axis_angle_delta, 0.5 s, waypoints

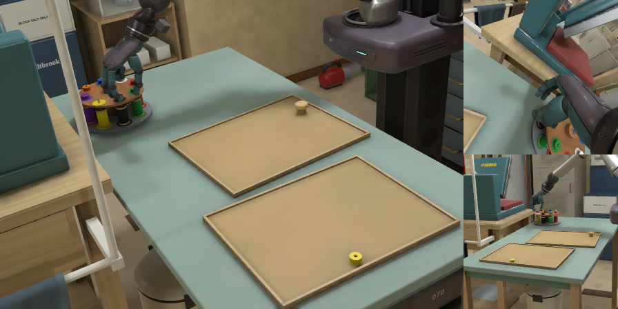R 679 -157 914, 0 0 -100, 100 -1 0, 29, tips 15 25 124, 24 69 125, 6 69 125, -10 41 66, -21 39 59. Base. Camera 1058 1156 1501, -38 -77 -51, -87 49 -10

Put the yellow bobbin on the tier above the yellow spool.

position: -4.6 21.5 0.0; rotation: -0.04 0.14 -0.99 1.3; gripper: 3.0; thumb: 0.0 0.0 0.0; index: 0.0 0.0 0.0; middle: 0.0 0.0 0.0; ring: 0.0 0.0 -0.1; little: 0.0 0.0 0.0
base: 0.0 0.0 0.0
